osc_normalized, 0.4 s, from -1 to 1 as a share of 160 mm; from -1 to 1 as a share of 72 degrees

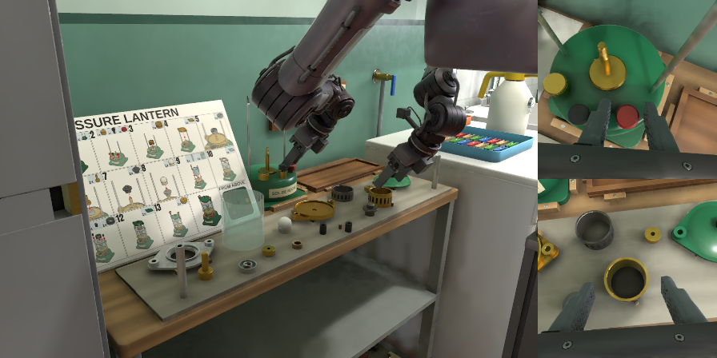R 324 -138 79, 58 -2 -81, -3 -100 0, 72. L 545 -10 98, 55 19 -81, 31 -95 -1, 36. Base. Camera -243 740 433, 72 -61 -33, -65 -76 0

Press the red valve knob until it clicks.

[0.000, 0.000, 0.000, 0.000, 0.000, 0.000, -0.32, 0.007, 0.006, 0.084, 0.000, 0.000, 0.000, 0.35, 0.000, 0.000, 0.000]
